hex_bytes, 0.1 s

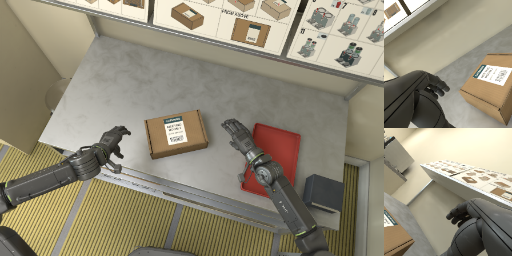R 149 917 365, -38 71 60, -39 -71 59, 70, tips 12 -2 105, 18 80 105, 3 81 106, -11 81 102, -23 82 89. L -213 907 319, 21 97 13, -19 17 -97, 70, tips 13 2 105, 18 -81 105, 3 -81 105, -10 -81 102, -23 -81 89. Base. Camera 1829, 2 92 39, 100 -2 0

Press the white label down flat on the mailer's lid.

8007F87F6800800800211800800800800800800800800800800800800800800800800800800800800800200800800800800800800800800800800800800800800800800800800
